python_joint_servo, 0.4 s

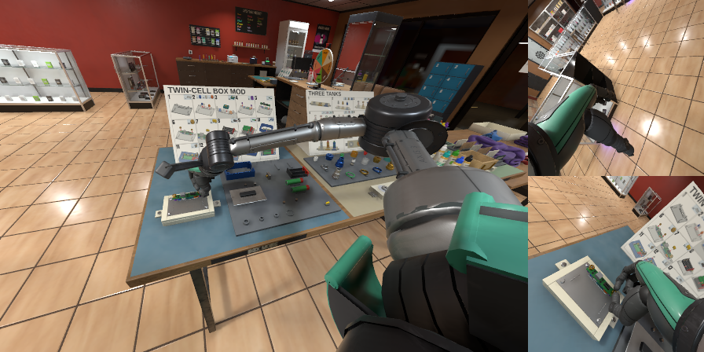R joints 121 58 -120 118 56 -59 75, 535 -194 37, 6 1 -100, 100 -4 6, 0, tips 17 36 106, 20 56 108, 6 44 72, -10 40 65, -21 40 59. L joints 109 68 -61 106 69 -112 58, 477 359 298, 0 0 -100, -85 -53 0, 96, tips 15 12 123, 21 -106 124, 4 -106 125, -13 -107 122, -28 -104 102. Torso joints 233. Base. Head -40 30. Camera 130 -59 400, 59 -56 -59, -64 -76 9
right.servo_j([2.106, 1.009, -2.092, 2.062, 0.977, -1.024, 1.313])
right.gripper.move(0.000)
right.move_thumb(0.017, 0.036, 0.106)
right.move_index(0.020, 0.056, 0.108)
right.move_middle(0.006, 0.044, 0.072)
right.move_ring(-0.010, 0.040, 0.065)
right.move_little(-0.021, 0.040, 0.059)
left.servo_j([1.905, 1.182, -1.059, 1.852, 1.199, -1.946, 1.009])
left.gripper.move(0.096)
left.move_thumb(0.015, 0.012, 0.123)
left.move_index(0.021, -0.106, 0.124)
left.move_middle(0.004, -0.106, 0.125)
left.move_ring(-0.013, -0.107, 0.122)
left.move_little(-0.028, -0.104, 0.102)
torso.move(0.233)
base.move(0.000, 0.000, 0.000)
head.move(-0.704, 0.522)

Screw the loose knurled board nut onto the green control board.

right.servo_j([2.105, 1.008, -2.093, 2.062, 0.975, -1.023, 1.315])
right.gripper.move(0.003)
right.move_thumb(0.020, 0.033, 0.105)
right.move_index(0.018, 0.061, 0.107)
